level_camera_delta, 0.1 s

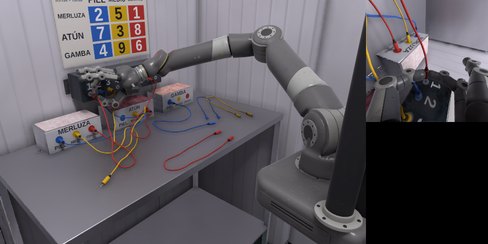R -329 312 1009, -87 35 -34, -27 -93 -26, 4, tips 0 -16 159, 30 94 176, 0 11 161, -30 95 176. Base. Camera 475, -1 39 92, 100 2 0

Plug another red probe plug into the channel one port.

R497500503500500500496t500512492i500499500m500481488r500500500 B500500500
